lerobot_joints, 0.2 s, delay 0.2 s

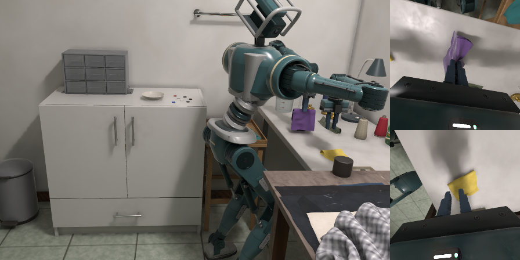R joints 84 65 -90 138 85 -89 1, 303 -221 891, 0 -1 -100, 95 -30 0, 19. L joints 97 23 -102 115 -88 79 72, 357 36 890, 0 0 -100, 32 95 0, 4. Torso joints 347. Base. Camera -842 -1400 1416, 36 87 -35, 93 -37 4
{"right_j1.pos": 84.2, "right_j2.pos": 65.0, "right_j3.pos": -89.5, "right_j4.pos": 138.4, "right_j5.pos": 84.6, "right_j6.pos": -88.9, "right_j7.pos": 1.1, "right_grip.pos": 17, "left_j1.pos": 97.4, "left_j2.pos": 22.9, "left_j3.pos": -102.2, "left_j4.pos": 114.6, "left_j5.pos": -87.5, "left_j6.pos": 78.6, "left_j7.pos": 72.4, "left_grip.pos": 3, "t1.pos": 347.4, "forward.pos": 0.0, "left.pos": 0.0, "turn_left.pos": 0.0}

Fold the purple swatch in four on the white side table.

{"right_j1.pos": 84.2, "right_j2.pos": 64.9, "right_j3.pos": -89.5, "right_j4.pos": 138.4, "right_j5.pos": 84.6, "right_j6.pos": -88.9, "right_j7.pos": 1.1, "right_grip.pos": 17, "left_j1.pos": 99.4, "left_j2.pos": 26.6, "left_j3.pos": -100.4, "left_j4.pos": 115.3, "left_j5.pos": -84.9, "left_j6.pos": 80.7, "left_j7.pos": 62.5, "left_grip.pos": 3, "t1.pos": 347.4, "forward.pos": -0.1, "left.pos": 0.0, "turn_left.pos": 0.0}
